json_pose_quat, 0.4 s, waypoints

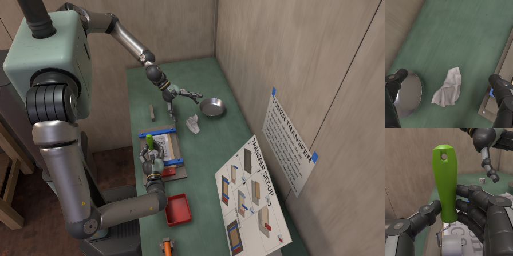R 291 -35 123, 2 100 4, 100 -2 0, 15, tips 0 -18 144, 23 16 146, 0 15 146, -23 16 146. L 481 133 151, 53 -45 -72, -84 -37 -39, 120, tips 0 69 145, 23 -101 131, 0 -68 147, -23 -102 129. Base. Camera 343 -834 1108, 11 66 -74, 98 -20 -2
{"right": {"position": [0.291, -0.035, 0.123], "rotation": [0.506, -0.494, -0.484, -0.516], "gripper": 0.015, "thumb": [0.000, -0.018, 0.144], "index": [0.023, 0.016, 0.146], "middle": [0.000, 0.015, 0.146], "ring": [-0.023, 0.016, 0.146]}, "left": {"position": [0.481, 0.133, 0.151], "rotation": [0.021, 0.738, -0.562, 0.374], "gripper": 0.120, "thumb": [0.000, 0.069, 0.145], "index": [0.023, -0.101, 0.131], "middle": [0.000, -0.068, 0.147], "ring": [-0.023, -0.102, 0.129]}, "base": [0.000, 0.000, 0.000]}

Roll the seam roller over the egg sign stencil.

{"right": {"gripper": 0.001, "thumb": [0.000, 0.009, 0.131], "index": [0.023, 0.000, 0.139], "middle": [0.000, 0.002, 0.140], "ring": [-0.023, 0.000, 0.139]}, "left": {"position": [0.469, 0.132, 0.169], "rotation": [0.020, 0.573, -0.724, 0.384], "thumb": [0.000, 0.070, 0.145], "index": [0.023, -0.102, 0.129], "middle": [0.000, -0.068, 0.146], "ring": [-0.023, -0.103, 0.129]}}
